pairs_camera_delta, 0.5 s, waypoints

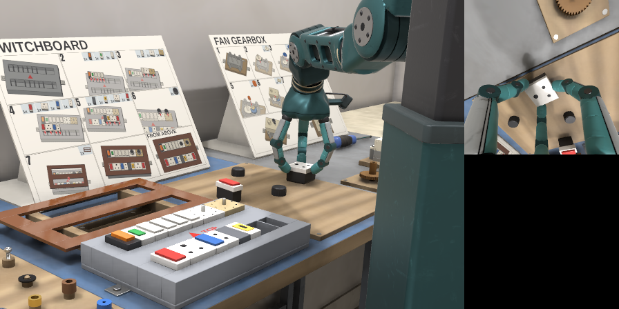R 135 18 1252, -4 97 23, -9 23 -97, 47, tips 0 -33 152, 25 14 151, -29 17 153. Base. Camera 340, 4 -97 -23

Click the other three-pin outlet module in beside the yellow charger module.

position x=+1 y=-28 z=-7 grip=-15 thumb thumb_x=+0 thumb_y=+14 thumb_z=-5 index index_x=-12 index_y=-7 index_z=-5 middle middle_x=+18 middle_y=-11 middle_z=-8 | base forward=+0 left=+0 turn_left=+0.0
